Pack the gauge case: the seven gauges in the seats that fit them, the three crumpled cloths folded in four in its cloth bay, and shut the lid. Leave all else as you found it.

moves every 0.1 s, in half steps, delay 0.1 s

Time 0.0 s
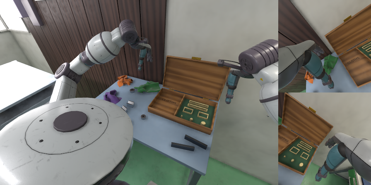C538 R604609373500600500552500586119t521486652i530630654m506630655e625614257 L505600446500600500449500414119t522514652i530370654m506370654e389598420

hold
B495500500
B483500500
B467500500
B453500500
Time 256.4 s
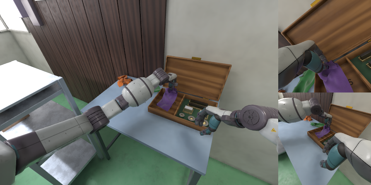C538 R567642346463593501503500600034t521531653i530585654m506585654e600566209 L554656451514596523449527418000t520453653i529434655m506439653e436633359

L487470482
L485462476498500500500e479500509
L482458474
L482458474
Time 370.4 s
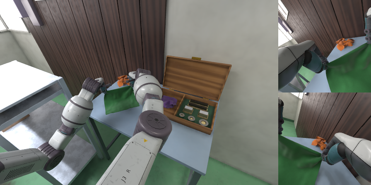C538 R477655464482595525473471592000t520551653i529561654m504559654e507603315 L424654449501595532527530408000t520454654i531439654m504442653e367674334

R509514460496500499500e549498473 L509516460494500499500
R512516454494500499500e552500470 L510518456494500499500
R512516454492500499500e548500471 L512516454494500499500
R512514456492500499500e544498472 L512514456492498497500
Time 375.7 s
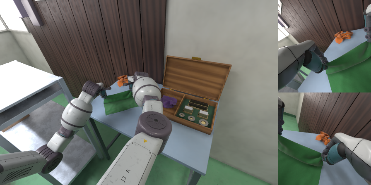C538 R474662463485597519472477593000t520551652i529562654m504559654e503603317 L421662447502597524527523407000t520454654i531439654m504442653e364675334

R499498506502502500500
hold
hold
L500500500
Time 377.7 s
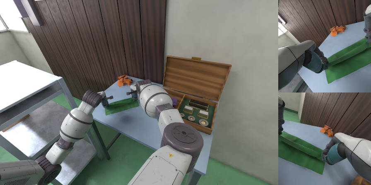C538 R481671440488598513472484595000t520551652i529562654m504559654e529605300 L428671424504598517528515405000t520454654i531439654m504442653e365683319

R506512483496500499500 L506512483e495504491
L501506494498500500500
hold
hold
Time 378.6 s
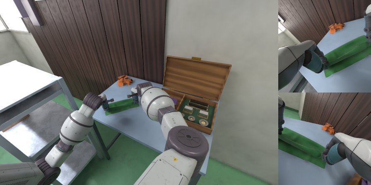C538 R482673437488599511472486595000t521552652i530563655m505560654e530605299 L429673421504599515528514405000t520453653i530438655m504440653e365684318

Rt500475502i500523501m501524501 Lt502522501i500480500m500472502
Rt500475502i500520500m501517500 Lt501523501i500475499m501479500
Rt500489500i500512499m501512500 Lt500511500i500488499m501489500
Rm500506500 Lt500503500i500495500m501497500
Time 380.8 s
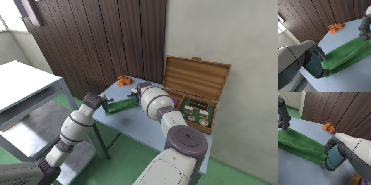C538 R482674436490599507472491596042t521526653i530589654m506589654e529603300 L429672421504599514528513405042t521473653i530411655m506411655e366683319

R503504492490500489500 L501490504492500501500
R504504487493500493500 L500490502492500501500
R505504481495500495500 L501492504494500501500
R505504479495500497500 L501496504494500501500
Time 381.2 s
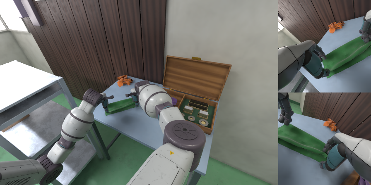C538 R483675433496600502472497596042t521526653i530589654m506589654e529600301 L429671422503600509528508404042t521473653i530411655m506411655e368682322

R505502481 L499498506494498503500
R505502481498500498500 L497502508494498503500
R505502479498500498500 L497506508494500503500
R505500481 L499506508494500501500
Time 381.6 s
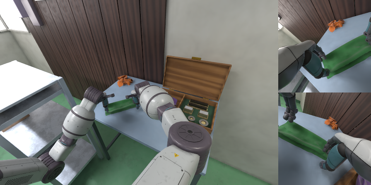C538 R484676429498600500472499596042t521526653i530589654m506589654e532599299 L429671423502600505528504404042t521473653i530411655m506411655e369680324

R504500485498500498500 L499506506494500501500
R505502489 L499504506
R501502494
hold
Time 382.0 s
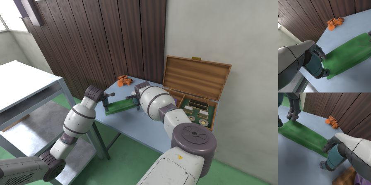C538 R485676427499600499472500596042t521526653i530589654m506589654e533599298 L429672424501600502528502404042t521473653i530411655m506411655e370680325

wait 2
Lt500499500i500502500m500502500
Lt500495500i500505500m500505500
Lt500492500i500508500m500509500
Lt500489500i500510500m500510500
Lt500489500i500511500m500511500
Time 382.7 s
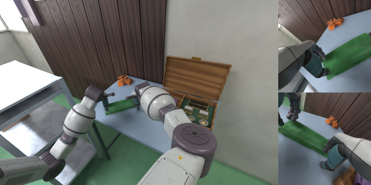C538 R485676427499600499472500596042t521526653i530589654m506589654e534599297 L429672424501600503528502404030t522468653i530417655m506417655e370680325

Lt500490500m500505500
Lt500497500i500505500m500506500
Lt500497500i500504500
Lt500499499i500502499m500502499
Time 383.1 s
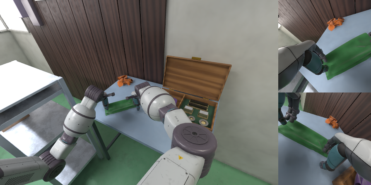C538 R485676427499600499472500596042t521526653i530589654m506589654e534599297 L429672424501600503528502404012t522458653i530426655m506425655e370680325

Lt501490497i500507497m500503498
Lt500498500i500501500m500501500
Lt500498500i500501500m500501500
Lt500493498i500504499m500503499
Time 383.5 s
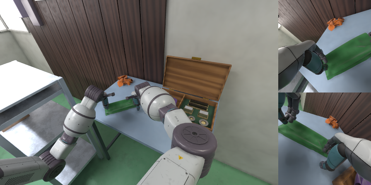C538 R485676427499600499472500596042t521526653i530589654m506589654e534599297 L428672424501600503528502404001t522452652i530432653m506429654e370680325

Lt499502501i500499501m500500501
Lt500499500i500499500m500501500
Lt499505502i500496501m500498501
Lt500503501
hold
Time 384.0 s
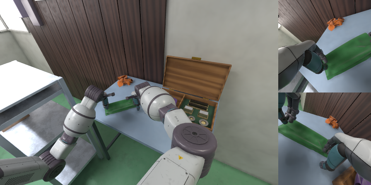C538 R485676427499600499472500596042t521526653i530589654m506589654e534599297 L429672424501600503528502404006t521455653i530429654m506429654e370680325

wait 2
L500504500498500500500
L500510500498500502500
L502516500
L502520500498500502500
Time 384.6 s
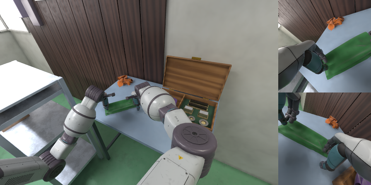C538 R485676427499600499472500596042t521526653i530589654m506589654e534599297 L429673424501600502528502404006t521455653i530429654m506429654e370680325

L502518500
L502514500
hold
hold
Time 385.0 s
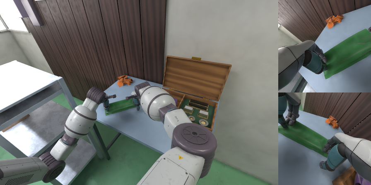C538 R485676427499600499472500596042t521526653i530589654m506589654e534599297 L429677424500600501528501404006t521455653i530429654m506429654e370680324

hold
L498502500
L498504500
L500504500
L500504500
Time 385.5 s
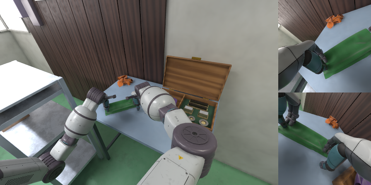C538 R485676427499600499472500596042t521526653i530589654m506589654e534599297 L429677424500600501528501404006t521455653i530429654m506429654e370680324

L500504500
L500506500
hold
hold
Lt500503500i500498500m500498500
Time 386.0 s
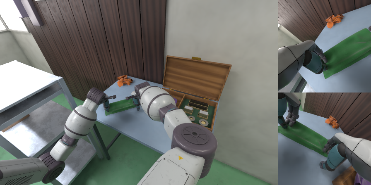C538 R485676427499600499472500596042t521526653i530589654m506589654e534599297 L429677424500600501528501404006t521455653i530428654m506428654e370681323

L502504498t500507500i500495500m500494500
L501504496t500512500i500492500m500490500
L501504494t500517500i500490500m500489500
L501504494t500520500i500489500m500486500
L503504494t500521499i500489500m500487500
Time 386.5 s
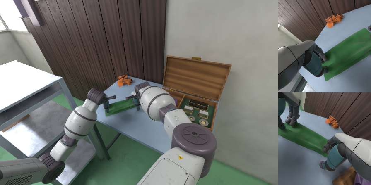C538 R485676427499600499472500596042t521526653i530589654m506589654e534599297 L429677423500600501528501404027t521466652i530419654m506418654e370681323

L503504494t501521499i500489500m500487500
L503504492t501520499i500489500m500486500
L503504494t501519499i500489500m500483500
L503504494t500516499i500489500m500484500
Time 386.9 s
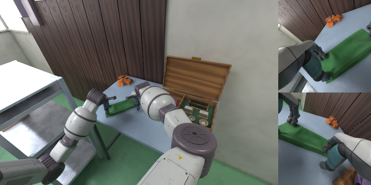C538 R485676427499600499472500596042t521526653i530589654m506589654e534599297 L430678422500600501528501404068t522491651i530404654m506400654e370681322

L501504494t500510500i500491500m500488500
L501504494t500496502i500504500m500501501
L503504494t500478502i500515499m500511500
L503504494t501465499i500523497m500516499
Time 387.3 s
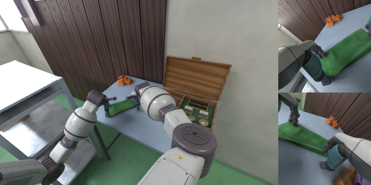C538 R485676427499600499472500596042t521526653i530589654m506589654e534599297 L430678421500600502528502404080t522497652i530400654m506392654e370682321

L503504494t501464496i500521496m500515498
L503504494t501476496i500515497m500513499
L503502494t500492499i500508500m500510500
L501502494t499504502i500502502m500507501
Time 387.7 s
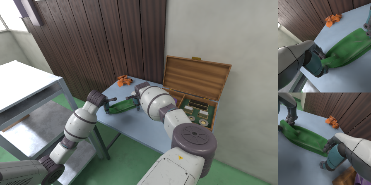C538 R485676427499600499472500596042t521526653i530589654m506589654e534599297 L430678419500600501528501404020t523459649i530425650m506411652e370682321

L501502494t499508502m500505501
L501502494t499506502i500500502m500504502
L503504494t499504501m500504501
L503506494t500503501
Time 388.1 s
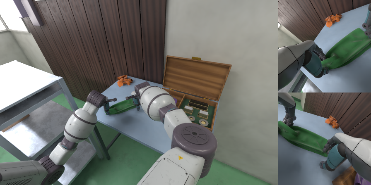C538 R485676427499600499472500596042t521526653i530589654m506589654e534599297 L430678418500600502528501404024t522466652i530426654m506419654e370682320

L503506494m500503501
L501506494
L501506494
L501506496i500500501
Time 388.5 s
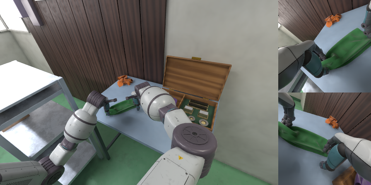C538 R485676427499600499472500596042t521526653i530589654m506589654e534599297 L431678417500600502528502404023t522467652i530426654m506422654e370683319

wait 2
Li500501500
L500500500500500500500t499501501
L500496500t499500500i500498500
L502492498498500500500t500498500i500495500m500499500
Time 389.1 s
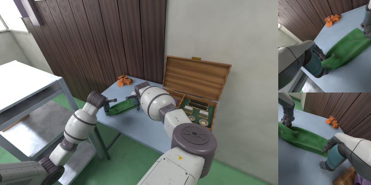C538 R485676427499600499472500596042t521526653i530589654m506589654e534599297 L431677417500600502528502404024t522468653i530427654m506422654e370683319

L500482498t500497500i500493500m500498500
L500474500
L499470504502500500500
L499468508t500499500m500499500
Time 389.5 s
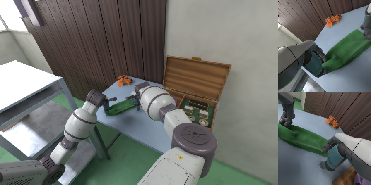C538 R485676427499600499472500596042t521526653i530589654m506589654e534599297 L431674416500600501528501404025t522466653i530421654m506420654e371682321

L498468512504500501500i500499500
L496472513
L497478510502500502500
L497482506
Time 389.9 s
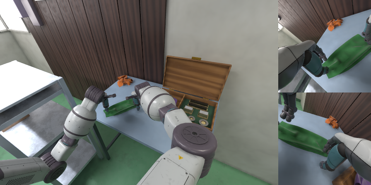C538 R485676427499600499472500596042t521526653i530589654m506589654e534599297 L430668419499600503528503404025t522465653i530419654m506419654e372680324

hold
hold
hold
L499502504t500497500i500503500m500503500
L499504506t500496500i500504500m500505500
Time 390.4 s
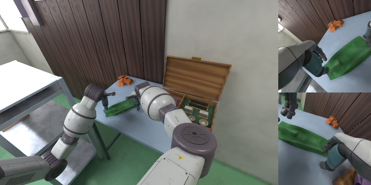C538 R485676427499600499472500596042t521526653i530589654m506589654e534599297 L430666419499600504528504404026t522465653i530419654m506419654e373679326

L495506509i500504500m500505500
L493508509t500496500i500504500m500505500
L493510511i500504500m500505500
L495510509498500500500t499497500i500505500m500505500
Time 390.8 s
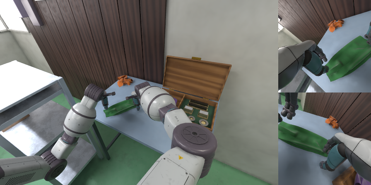C538 R485676427499600499472500596042t521526653i530589654m506589654e534599297 L429667421499600504528504404016t522461653i530424654m506425655e372679326

L495510509t499497500i500505500m500505500
L495512507t500496500i500505500m500505500
L497514505t500496500i500505500m500505500
L498514502t500496500i500505500m500505500
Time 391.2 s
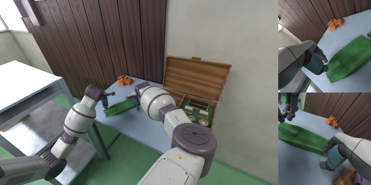C538 R485676427499600499472500596042t521526653i530589654m506589654e534599297 L428669423499600503528503404006t521457653i530430655m506431655e372679326

L498514502t500496500i500505500
L500514500t500496500
L500512500t500496500
L500508500t500499500
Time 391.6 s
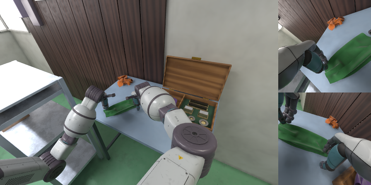C538 R485676427499600499472500596042t521526653i530589654m506589654e534599297 L428672423498600503528503404000t522452653i530435655m506436655e371680324

L500506500500500498500t501492497i500507497m500503498
L500502500t502481492i499514494m500507496
Lt503477491i499516493m501507496
Lt502486495i499511496m500503499
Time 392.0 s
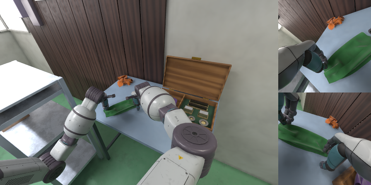C538 R485676427499600499472500596042t521526653i530589654m506589654e534599297 L428673423499600502528503404000t521449652i530436654m506438653e371680324

Lt501494498i500505498m500500501
L500504500t500502500i501501500m500498502
L500508500m500498501
L500514500
L500518500e489502495
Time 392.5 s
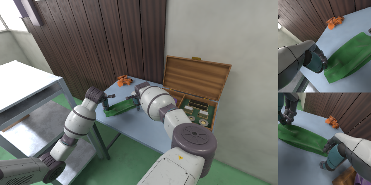C538 R485676427499600499472500596042t521526653i530589654m506589654e534599297 L428674423499600502528503404000t521451652i530436655m506438654e371681323

L500516500
L500512500t502487495i499510496m500505498
Lt504474490i499518492m501509496
Lt505468485i498522489m501511494
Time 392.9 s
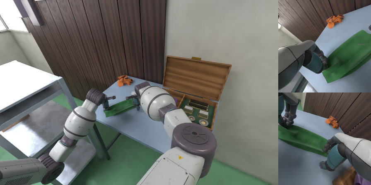C538 R485676427499600499472500596042t521526653i530589654m506589654e533599297 L428677423499600502528503404000t521449652i531437654m506439653e369681322

Lt505470486i496520490m501509495
Lt505473487
Li497520490
L500502500
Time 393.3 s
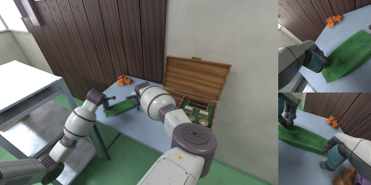C538 R485676427499600499472500596042t521526653i530589654m506589654e533599297 L428677423499600503528503404000t519445650i531439654m506440653e369681322

Li498521490
L500504500
hold
L500504500
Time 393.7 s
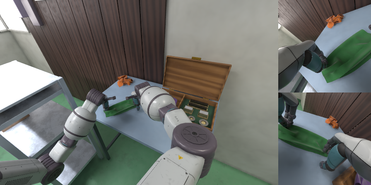C538 R485676427499600499472500596042t521526653i530589654m506589654e533599297 L428678423499600503528503404000t519445651i530438654m506439653e369681322

hold
L500504500
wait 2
L499504504
L497502510
L496502515
L496502517
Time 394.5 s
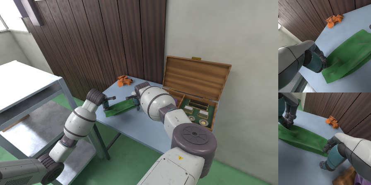C538 R485676427499600499472500596042t521526653i530589654m506589654e533599297 L428678424499600503528503404000t519445651i530438654m506440653e369681322

L497502519
L497502519
L496502517
L496502517
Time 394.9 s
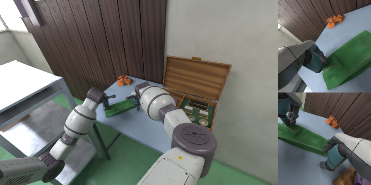C538 R485676427499600499472500596042t521526653i530589654m506589654e533599297 L427678428499600502528502404000t519445651i530438654m506440653e369680325

L496502517
L496502517
L496502517
L496502517
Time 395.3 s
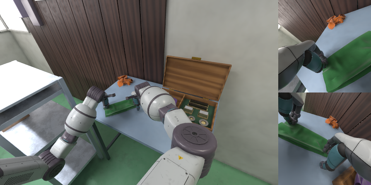C538 R485676427499600499472500596042t521526653i530589654m506589654e533599297 L426678431499600502528502404000t519445651i530438654m506440653e369679326

L496502517
L496502517
L498502514
hold
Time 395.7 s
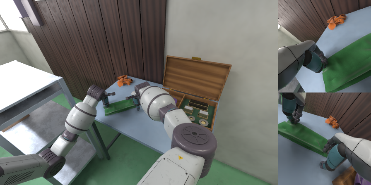C538 R485676427499600499472500596042t521526653i530589654m506589654e533599297 L425678434499600502528502404000t519445651i530438654m506440653e370678328

hold
L500502500
hold
R500492500 L500492500
R500478500502500502500 L498474500502500500500
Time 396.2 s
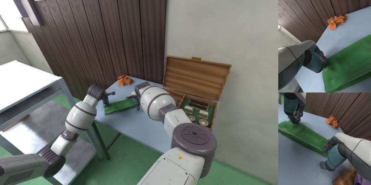C538 R485676427499600499472500596042t521526653i530589654m506589654e533599297 L425678435499600502528503404000t519445651i530438654m506439653e370678328

R500474500 L498468500
L500478500
R500498498
hold
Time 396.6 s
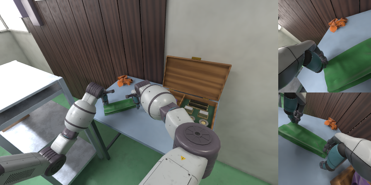C538 R485672426498600500472499596042t521526653i530589654m506589654e535598297 L425673435499600503528503404000t519445651i530438654m506439653e370677330

L500502500t506476489i499518491m500506496
Lt504483492i499513493m500504497
R500498500502500500500t500501500i500499500m500499500 L500498498t504487494i501510495m500502498
R500490500t500503500 L500486500502500502500t504498497i503502498m499495500
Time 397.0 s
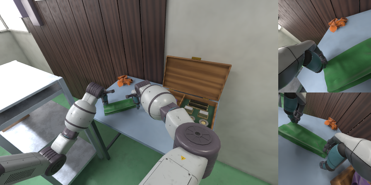C538 R485672427498600501472499596042t521527653i530589654m506589654e535598296 L425673435499600503528503404000t518444650i530437654m505438653e370677330

R500482500502500502500t500507500i500497500m500498500 L502474502504502501500t502517501i502486501m497481503
R500478500502506502500t500500501i500501500m500501500 L509472505504514499500t500530503i501473503m498479503
R500482498502514502500t500498500i500500501m500500501 L514482510502526498500t500528503i501478502m500480501
R498488498502518502500i500501500 L516488514501532496500t500516501i499485500m502488499
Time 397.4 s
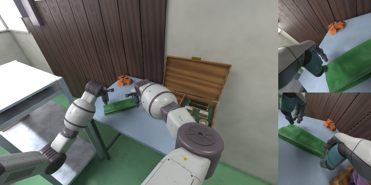C538 R485669427497600502475497597038t521530653i530588654m506589654e536597296 L427669436499600505522505403025t520465652i533419656m503419656e370676331

R496492499502520502500 L516490516501532496500t501505500
R498494498500520502500e504490499 L518490516501532496500t501501501
R498494498500520502500m500500499 L518490516499532496500t501500501i499500500
R498494498500520502500 L518488516499534494500m501500500
